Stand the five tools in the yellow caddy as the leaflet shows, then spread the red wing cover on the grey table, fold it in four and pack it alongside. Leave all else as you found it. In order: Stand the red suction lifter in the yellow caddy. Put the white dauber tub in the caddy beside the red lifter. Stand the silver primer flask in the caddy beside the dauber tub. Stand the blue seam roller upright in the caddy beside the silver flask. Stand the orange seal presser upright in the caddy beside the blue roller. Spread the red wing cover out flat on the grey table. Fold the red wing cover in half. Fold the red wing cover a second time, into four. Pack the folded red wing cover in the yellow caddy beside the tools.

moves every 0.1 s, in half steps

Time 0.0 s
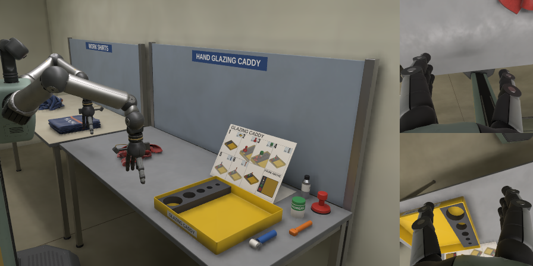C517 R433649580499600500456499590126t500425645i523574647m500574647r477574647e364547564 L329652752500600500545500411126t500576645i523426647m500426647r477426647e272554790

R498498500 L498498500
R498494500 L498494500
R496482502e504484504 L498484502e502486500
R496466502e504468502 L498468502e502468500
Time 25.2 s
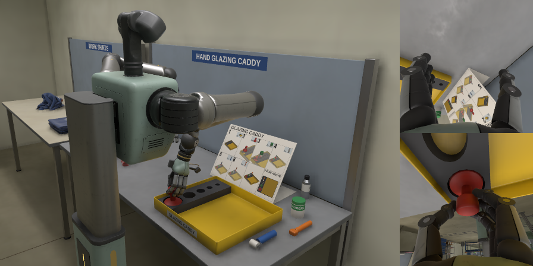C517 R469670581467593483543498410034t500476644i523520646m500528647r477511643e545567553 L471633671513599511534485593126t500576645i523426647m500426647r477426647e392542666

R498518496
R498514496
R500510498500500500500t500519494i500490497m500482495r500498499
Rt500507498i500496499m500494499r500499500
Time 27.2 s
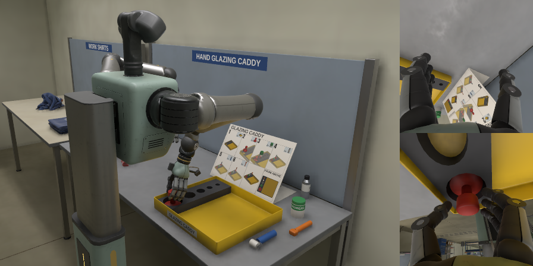C517 R469673580467593482543498410058t500462645i523537646m500537646r477536646e545568554 L471633672513599511534485593126t500576645i523426647m500426647r477426647e392542666

R506446497500502500500
R517436496498506498500t500498500i500502500m500501500r500502500
R539444496498514496500t500494500i500505500m500505500r500506500
R563462492497520494500t500491500i500509500m500508500r500509500
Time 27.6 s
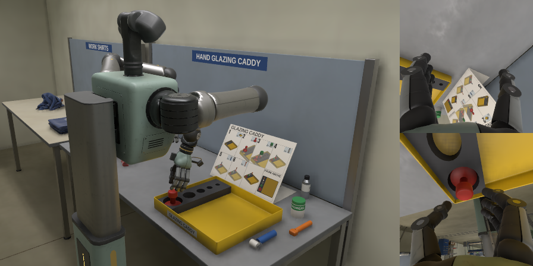C517 R473660580468593483538497408060t500461645i523538646m500538646r477538646e549560549 L471633672513599511534485593126t500576645i523426647m500426647r477426647e392542666

R586480488495526489500m500508500
R598494487495530489500
R602498488495534489500t500497500
R602498488495534489500
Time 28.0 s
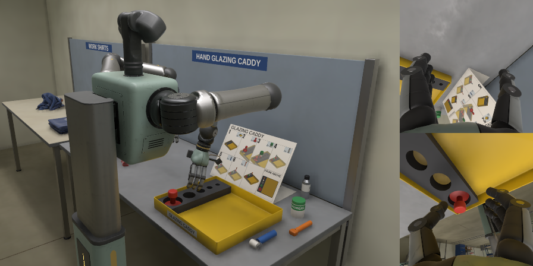C517 R494658579472595487516491402074t500453645i523545646m500546646r477545646e558556537 L472633671513599511534485593126t500576645i523426647m500426647r477426647e392542666

R602498488497534490500e528482444
R602498488497534490500
R602496488499534490500
R602498488499534492500
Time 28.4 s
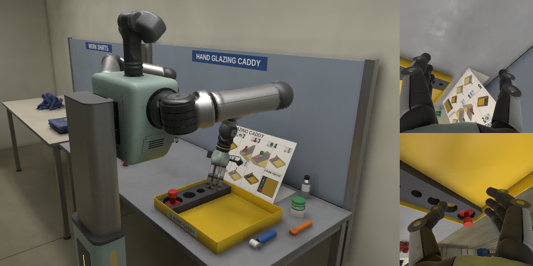C517 R514658577476597491493489401075t500453645i523546646m500546646r477545646e564553524 L471633671513599511534485593126t500576645i523426647m500426647r477426647e392542666

R604498488499534492500
R604498488499534492500
R600498488499534490500
R600498488499534490500
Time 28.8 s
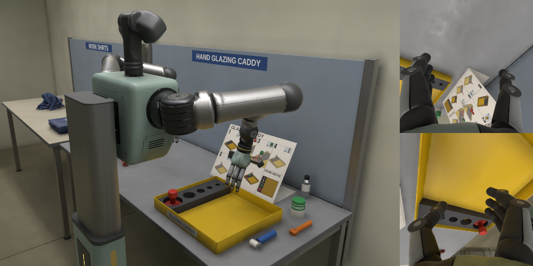C517 R539658575480598496463489408075t500453645i523546646m500546646r477545646e568552513 L472633671513599511534485593126t500576645i523426647m500426647r477426647e392542666

R600496488499534492500
R600498488499534492500e504492478
R602498488499534490500
R601496490499534490500
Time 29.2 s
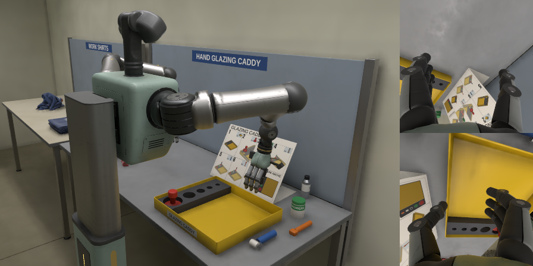C517 R562657573486599500440491420075t500453645i523546646m500546646r477545646e569551507 L472633671513599511534485593126t500576645i523426647m500426647r477426647e392542666

R599496490499534492500
R600498488499534492500
R600498488501534492500
R599498490501534492500
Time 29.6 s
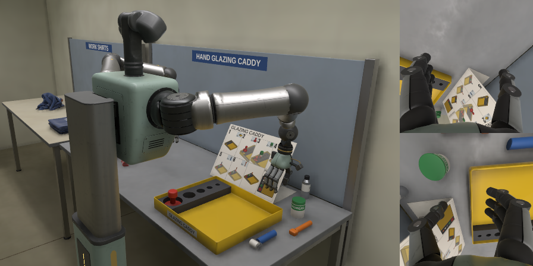C517 R581657572491600501423494436075t500453645i523546646m500546646r477545646e569552506 L472633671513599511534485593126t500576645i523426647m500426647r477426647e392542666

R596498489503532492500
R585498490503528492500
R565498492503522494500
R541498494502516496500
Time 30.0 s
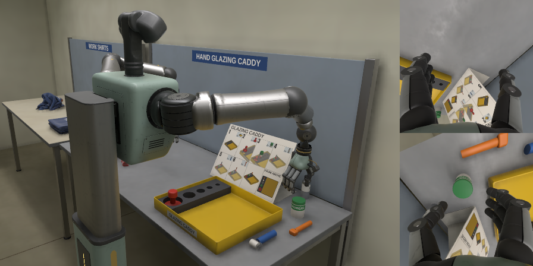C517 R603657570497600504410499457075t500453645i523546646m500546646r477545646e569555508 L472633671513599511534485593126t500576645i523426647m500426647r477426647e392542666

R517498496
hold
R498498498
hold
R498500498
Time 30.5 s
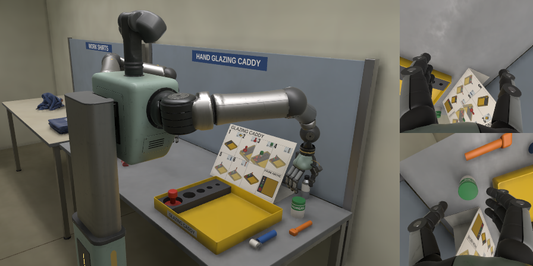C517 R606657570498600505408500460075t500453645i523546646m500546646r477545646e569555508 L471633671513599511534485593126t500576645i523426647m500426647r477426647e392542666

R496512498
R496528500
R496546502
R494560501
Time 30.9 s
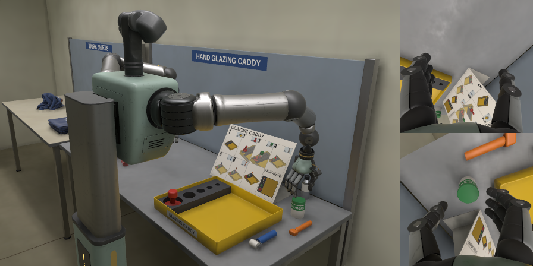C517 R605663570498600505408500460075t500453645i523546646m500546646r477545646e569559510 L472633671513599511534485593126t500576645i523426647m500426647r477426647e392542666

R496562500
R498552498
R498536498498500498500
R498522498
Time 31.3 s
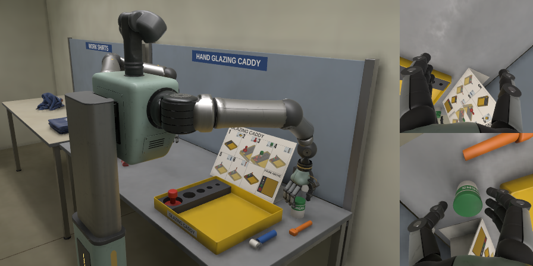C517 R605675571498600504408500460075t500453645i523546646m500546646r477545646e568566513 L472633671513599511534485593126t500576645i523426647m500426647r477426647e392542666

R498508498
hold
hold
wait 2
R496498498
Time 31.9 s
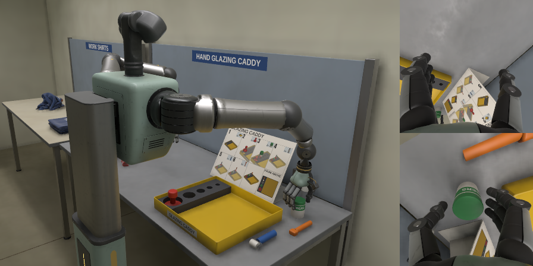C517 R605676571498600504408500460075t500453645i523546646m500546646r477545646e568567514 L472633671513599511534485593126t500576645i523426647m500426647r477426647e392542666

hold
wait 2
Rt500504500i500496500m500496500r500496500
Rt500507500i500493500m500493500r500492500
Rt500511500i500489500m500489500r500489500
